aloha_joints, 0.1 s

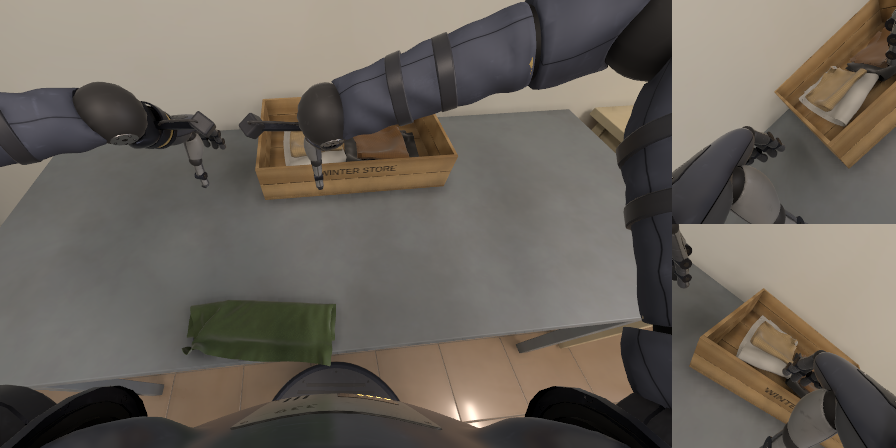R joints 115 11 -116 104 64 -65 100, 546 37 172, 8 1 -100, 99 7 8, 90, tips 15 -6 125, 21 99 126, 4 99 126, -13 99 121, -27 99 105. L joints 116 63 -120 119 59 -54 64, 551 262 171, 8 -1 -100, -99 6 -8, 90, tips 15 6 124, 21 -99 125, 4 -100 126, -13 -100 122, -27 -99 105. Torso joints 652. Base. Head 0 55. Camera 128 1 552, 57 0 -82, 0 -100 0
[2.029, 1.100, -2.099, 2.068, 1.036, -0.947, 1.117, 0.94, 0.015, 0.006, 0.124, 0.021, -0.099, 0.125, 0.004, -0.100, 0.126, -0.013, -0.100, 0.122, -0.027, -0.099, 0.105, 2.002, 0.188, -2.016, 1.819, 1.121, -1.134, 1.738, 0.94, 0.015, -0.006, 0.125, 0.021, 0.099, 0.126, 0.004, 0.099, 0.126, -0.013, 0.099, 0.121, -0.027, 0.099, 0.105, 0.652, 0.000, 0.000, 0.000, 0.001, 0.960]

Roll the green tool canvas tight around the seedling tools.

[2.032, 1.105, -2.099, 2.075, 1.033, -0.949, 1.119, 0.94, 0.015, 0.006, 0.124, 0.021, -0.100, 0.126, 0.004, -0.100, 0.126, -0.013, -0.100, 0.122, -0.028, -0.100, 0.105, 2.004, 0.187, -2.014, 1.820, 1.125, -1.137, 1.737, 0.94, 0.015, -0.006, 0.125, 0.021, 0.099, 0.126, 0.004, 0.099, 0.126, -0.012, 0.099, 0.122, -0.027, 0.100, 0.105, 0.652, -0.036, 0.000, 0.001, 0.001, 0.962]
